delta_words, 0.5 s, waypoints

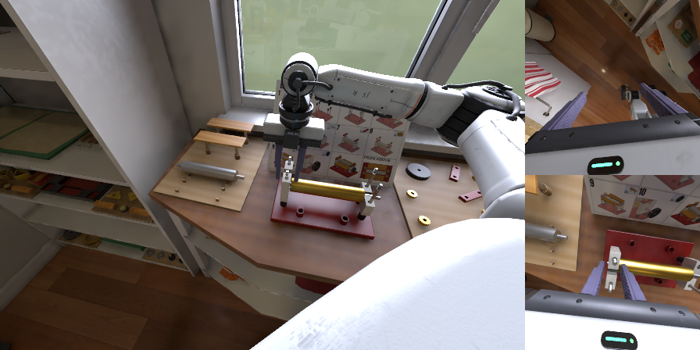R 69 389 389, 0 100 0, 98 0 -21, 38. L -439 300 0, 0 100 0, 80 0 61, 128. Head -30 45. Camera 1364, 0 71 71, 100 0 0

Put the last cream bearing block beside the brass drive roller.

R right 15 up 47 near 6 tipaway 0 L right 0 E501500
